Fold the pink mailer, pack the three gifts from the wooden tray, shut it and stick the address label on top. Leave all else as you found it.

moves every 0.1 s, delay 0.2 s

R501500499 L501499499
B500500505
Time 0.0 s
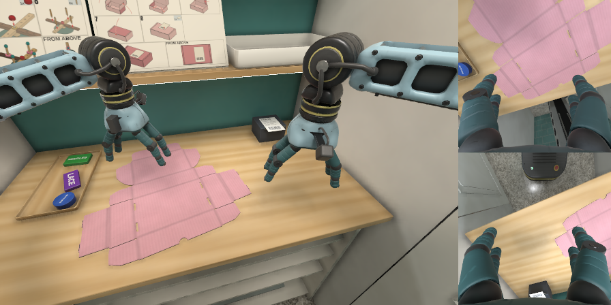C537 R537571327500600500401500513112t519434631i519566631m481566631r481434631e591519272 L444575348500600500599500487112t519566631i519434631m481434631r481566631e398533288 E507537

B499499517
B497497534
R499499498 B495495550
L499499497 B495494561
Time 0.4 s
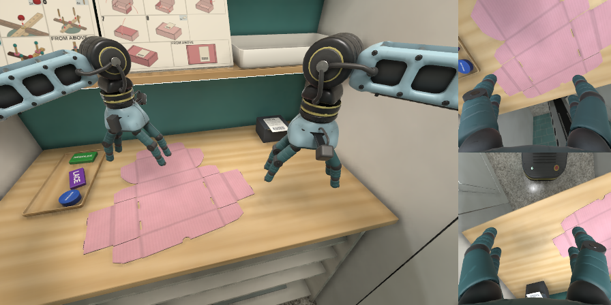C538 R537571327500600500401500513112t519434631i519566631m481566631r481434631e592519270 L444575348500600500599500487112t519566631i519434631m481434631r481566631e399533289 E507537

B495494567
B495494568
B495494564
B495495555
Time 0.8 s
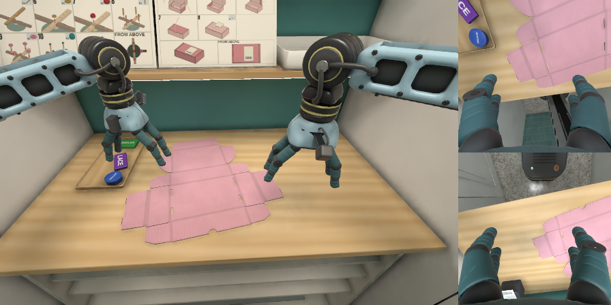C537 R537571327500600500401500513112t519434631i519566631m481566631r481434631e593519271 L444575348500600500599500487112t519566631i519434631m481434631r481566631e399533290 E507537

B496497543
B498498527
B500499511
hold
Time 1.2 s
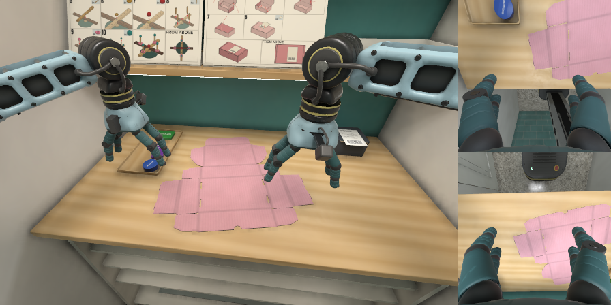C537 R537571327500600500401500513112t519434631i519566631m481566631r481434631e592519273 L444575348500600500599500487112t519566631i519434631m481434631r481566631e398533288 E507537

hold
R501499498
hold
hold
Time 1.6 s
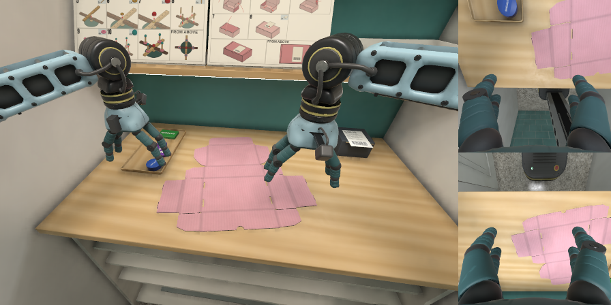C538 R537571327500600500401500513112t519434631i519566631m481566631r481434631e591519272 L444575348500600500599500487112t519566631i519434631m481434631r481566631e397533287 E507537

hold
hold
E499503
E493521
